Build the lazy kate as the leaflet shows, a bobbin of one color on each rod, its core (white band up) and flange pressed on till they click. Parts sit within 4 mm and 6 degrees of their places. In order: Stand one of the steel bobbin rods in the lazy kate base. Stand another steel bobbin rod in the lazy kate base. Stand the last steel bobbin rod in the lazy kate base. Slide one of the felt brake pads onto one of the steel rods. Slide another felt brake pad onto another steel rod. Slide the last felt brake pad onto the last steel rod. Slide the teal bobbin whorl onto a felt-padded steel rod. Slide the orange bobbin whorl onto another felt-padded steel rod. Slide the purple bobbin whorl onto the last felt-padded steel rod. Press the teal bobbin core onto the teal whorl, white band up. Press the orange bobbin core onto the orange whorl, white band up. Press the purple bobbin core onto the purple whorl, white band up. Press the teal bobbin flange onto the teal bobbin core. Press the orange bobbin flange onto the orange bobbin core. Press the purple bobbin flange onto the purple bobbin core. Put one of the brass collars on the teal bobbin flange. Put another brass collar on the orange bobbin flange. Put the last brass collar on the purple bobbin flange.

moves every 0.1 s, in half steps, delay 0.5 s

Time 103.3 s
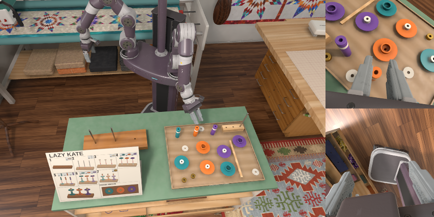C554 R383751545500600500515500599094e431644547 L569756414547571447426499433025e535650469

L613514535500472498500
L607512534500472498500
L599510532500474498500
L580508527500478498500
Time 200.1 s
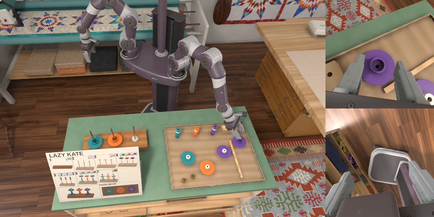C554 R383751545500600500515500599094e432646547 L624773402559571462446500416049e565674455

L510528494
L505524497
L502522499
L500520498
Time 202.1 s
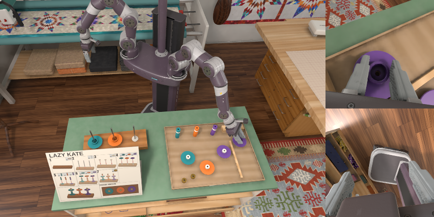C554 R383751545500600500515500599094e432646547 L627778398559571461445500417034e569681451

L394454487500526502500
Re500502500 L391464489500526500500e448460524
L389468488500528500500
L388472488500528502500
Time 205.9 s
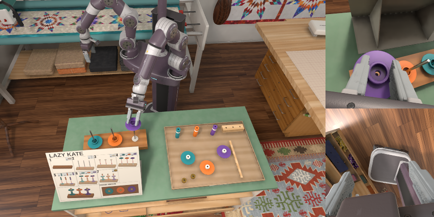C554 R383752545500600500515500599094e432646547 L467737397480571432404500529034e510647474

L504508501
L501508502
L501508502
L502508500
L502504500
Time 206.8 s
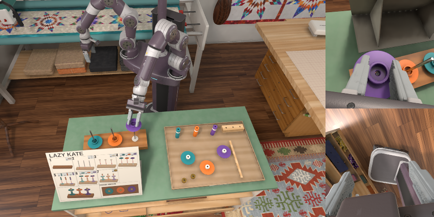C554 R383752545500600500515500599094e433646547 L467740397480571432404500529034e509648473

L500570502
L500576502e473546468
L499580504
L497578503500500500500
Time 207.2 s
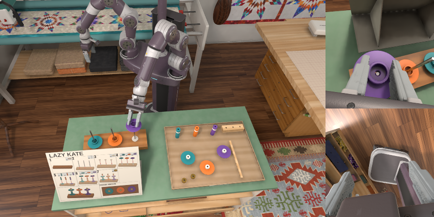C554 R383752545500600500515500599094e432646547 L467742397480571432404500529034e508650472

L497572503
L499564504
L501548504
L501534504
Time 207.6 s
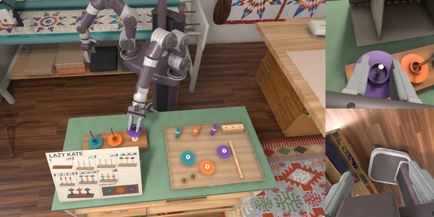C554 R383752545500600500515500599094e432646547 L467758397480571432404500529034e503659466

L501524502
L502518500
L502510500
hold
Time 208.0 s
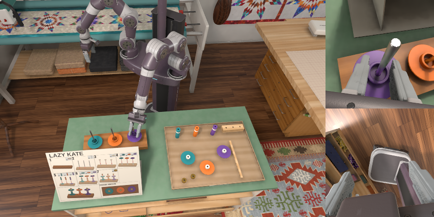C554 R383752545500600500515500599094e432646547 L466773397480571432404500529034e498669461

hold
hold
L502498500500500500500
hold
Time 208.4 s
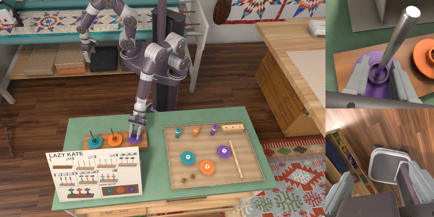C554 R383752545500600500515500599094e432646547 L466776397480571432404500529034e497672460

hold
hold
L502500500500500500515
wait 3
L502488500
L501466502
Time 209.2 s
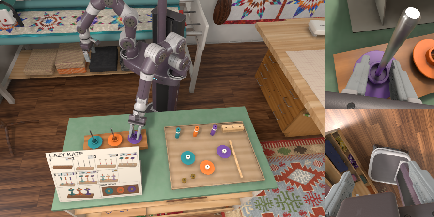C554 R383752545500600500515500599094e432646547 L466776397480571432404500529036e497672460

L501440502
L501420502502500500500
L502406500
L502400500
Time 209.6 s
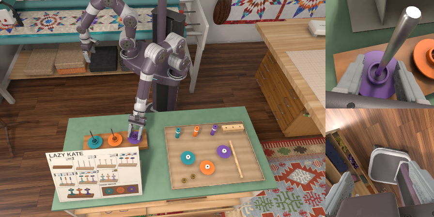C554 R383752545500600500515500599094e432646547 L466775397480571432404500529049e497672460

L502400500500500500500
L502400500
L500402500
L500408498500500500500
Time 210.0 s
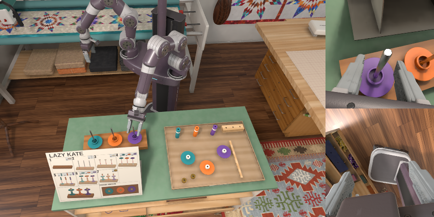C554 R383752545500600500515500599094e432646547 L466760397480571433404500529049e502661466

L500422498
L502440499
L502460500500500500500
L500480500
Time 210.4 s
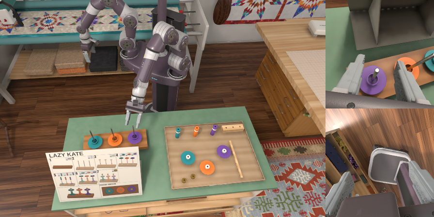C554 R383752545500600500515500599094e432646547 L466739398480571432404500529049e508648473

hold
L502498500
hold
L514504502500496500500
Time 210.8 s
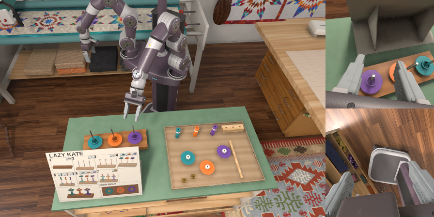C554 R383752545500600500515500599094e432646547 L466726398480571433404500529049e513642478

L540518506500488500500
L567534513500480500497
L588546518500474500500
L600554521500470500500
L604556522500468500500
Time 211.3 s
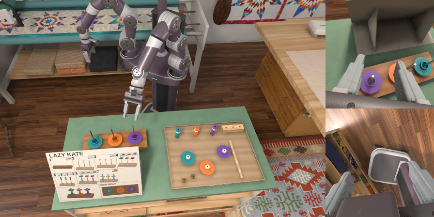C554 R383752545500600500515500599094e432646547 L466725398480571433404500529049e513642479

L603556524500468498497
L603556526500468498500
L604556529500468498500
L604556529500468498500
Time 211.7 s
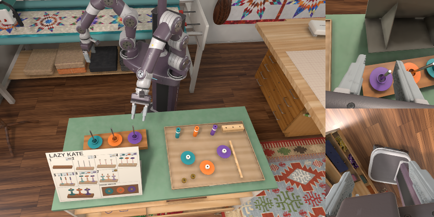C554 R383752545500600500515500599094e432646547 L480733400490571430401500514046e516643479

L602556530500468498497
L597552531500470498500e505524470
L586546528500472498500
L567536521500478498500
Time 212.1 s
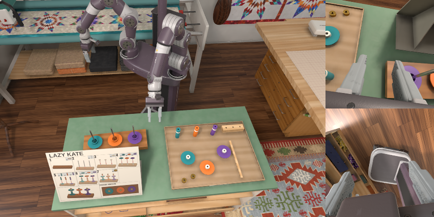C554 R383752545500600500515500599094e432646547 L501745405505571430400499492043e518646478

L546524516500484498500
L525510508
hold
L502500500
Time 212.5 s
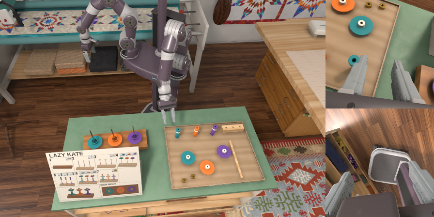C554 R383751545500600500515500599094e432646547 L522756412520571432404499471040e520651473

hold
L502504492
L509514471
L514524460
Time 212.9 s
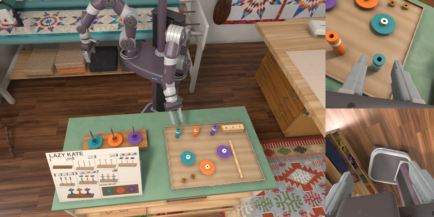C554 R383751545500600500515500599094e432646547 L530760414527571434407500462040e521653471

L512530468
L506530483
L504530493
L500530498
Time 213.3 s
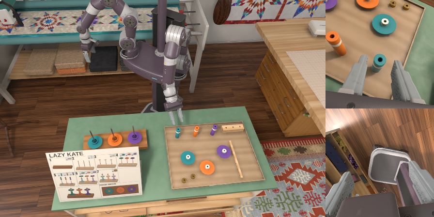C554 R383752545500600500515500599094e432646547 L530761413527571435407500462040e521655469

L500532498
L500526498
L502514500
hold
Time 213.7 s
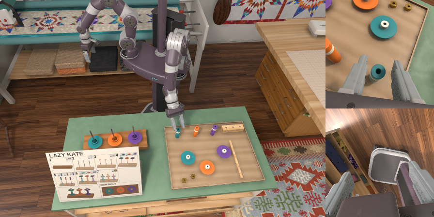C554 R383751545500600500515500599094e432646547 L532768407527571435408500462040e521661462

hold
L501498502500500500460
hold
hold
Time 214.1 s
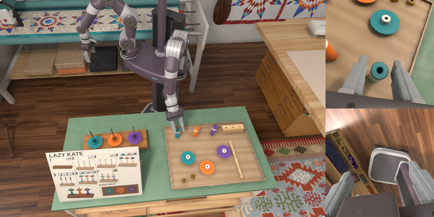C554 R383751545500600500515500599094e432646547 L532774406527571435408500462040e520665458

hold
hold
hold
L500468500
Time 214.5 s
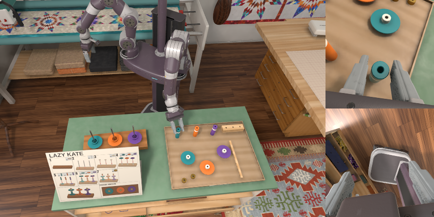C554 R383751545500600500515500599094e432646547 L532774407527571435408500462024e520665458

L498436500
L488412499500502502500
L475402500500504500500
L455402497500508500500
L437410494500512500500
L423420493500514500500
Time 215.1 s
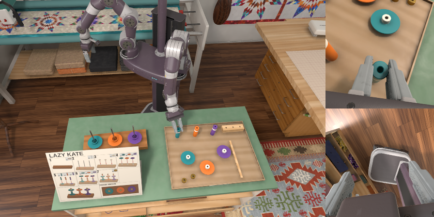C554 R383751545500600500515500599094e432646547 L532770406527571435407500462024e521660462

L413428492500514502500
L407438493500516502500
L401444491500518502500
L399448493500518500500
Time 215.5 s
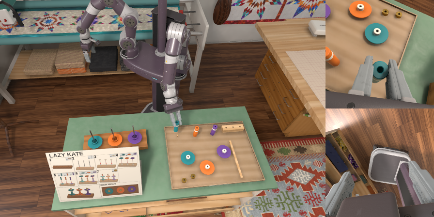C554 R383751545500600500515500599094e432646547 L525750406524571433406500466024e522647476

L397450492500518500500
L394452494500520502500
L394454496500520502500
L396456496500520502500
